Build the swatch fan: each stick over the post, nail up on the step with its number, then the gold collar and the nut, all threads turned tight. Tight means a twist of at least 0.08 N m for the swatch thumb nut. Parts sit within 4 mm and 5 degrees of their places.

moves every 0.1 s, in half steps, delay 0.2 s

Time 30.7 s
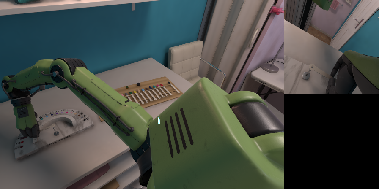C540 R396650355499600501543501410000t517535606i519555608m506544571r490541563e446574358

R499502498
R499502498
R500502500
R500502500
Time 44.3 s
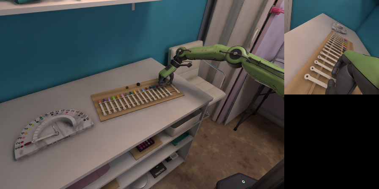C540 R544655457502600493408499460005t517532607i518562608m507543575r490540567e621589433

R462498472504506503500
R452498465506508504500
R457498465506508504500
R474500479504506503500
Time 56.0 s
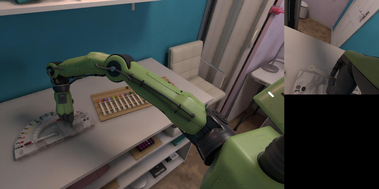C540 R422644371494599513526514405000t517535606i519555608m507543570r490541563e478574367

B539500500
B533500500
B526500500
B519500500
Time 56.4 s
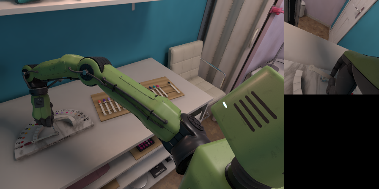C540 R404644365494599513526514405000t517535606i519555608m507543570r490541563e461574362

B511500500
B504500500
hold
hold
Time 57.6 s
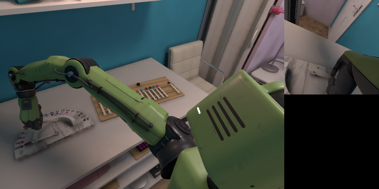C540 R397645360492599514532516407000t517535606i519555608m507543570r490541563e454574357

R501508497
R503506501498500501500
R501506497
R499504494
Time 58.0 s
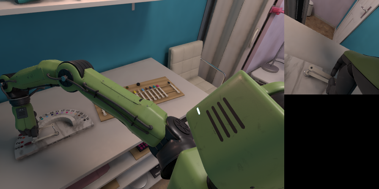C540 R396647356491598515538518409000t517535606i519555608m507543570r490541563e454574355

R500506496500500500500
R502506499
R500506500
R500506500500498500500
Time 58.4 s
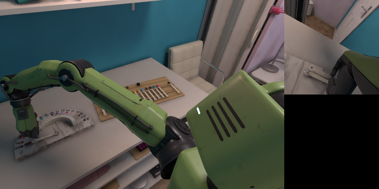C540 R396649356490598515538518409000t517535606i519555608m507543570r490541563e454574355

hold
R500502500500500500500
hold
hold
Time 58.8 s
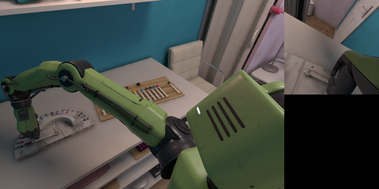C540 R396650356490598515538518409000t517535606i519555608m507543570r490541563e453574355

hold
R498500501
hold
R499502498500500500500
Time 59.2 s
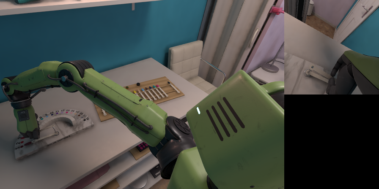C540 R396650356490598516538518409000t517535606i519555608m507543570r490541563e453574355

R499502498
R497502499501500502500
R498504501
R502504499
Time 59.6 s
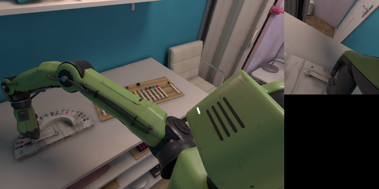C540 R396650356490598516538519409000t517535606i519555608m507543570r490541563e453574355

hold
hold
hold
R500500500500512500500
R500500500500524500500
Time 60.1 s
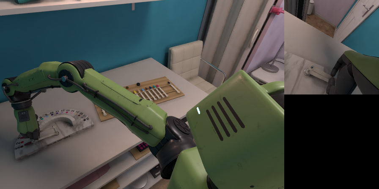C540 R396651356489598516538519409000t517535606i519555608m507543570r490541563e453574355

R500500500500528500500
R498500501500528500500
R498508501500520500500
R499514503
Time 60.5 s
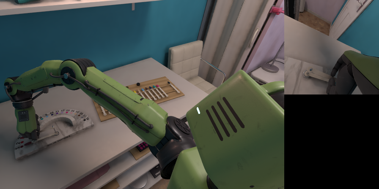C540 R396651356492598517523519404000t517535607i519555608m507543570r490541563e455573358

R499522503503498501500
R499526503504492500500
R497526504505490502500
R497524504505490502500
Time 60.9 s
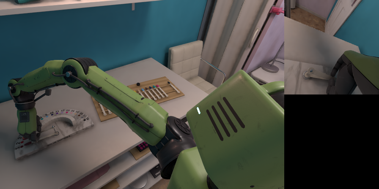C540 R396655357492598519518520404000t517535607i519555608m507543570r490541563e455574358

R499522503504492500500
R501518502
R500512500503498501500
R501506502
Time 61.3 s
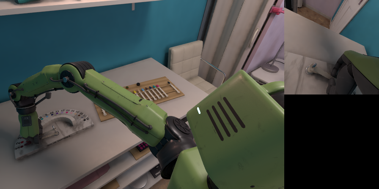C540 R395659357491597522524523406000t517535606i519555608m507543570r490541563e453576356

R502504504500500500500
hold
hold
Rt501500500
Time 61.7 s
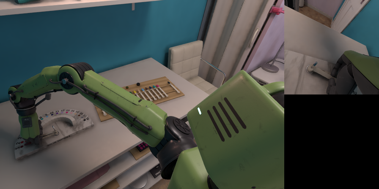C540 R395660357490597522525524406000t517535606i519555607m507543570r490541563e453577356

Rt500499500i500501500
Rt500498500i500502500
Rt500496501i500504500
Rt500496501i499504501
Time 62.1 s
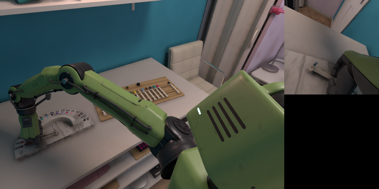C540 R395660358490597522525524406000t517535606i519555606m507543570r490541563e453577356

Rt500498500i499504501
R501502497i499504502
Rt500501499i499505502
hold
Ri499505502
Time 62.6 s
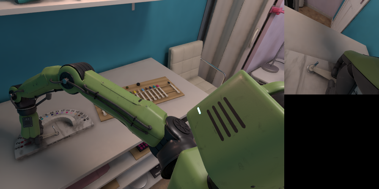C540 R395660358490597522525524406004t517531606i519557606m507543570r490541563e453577356

R500498500
R498492501i499502502
R498482501497500499500
R500470500m500500501r500500501
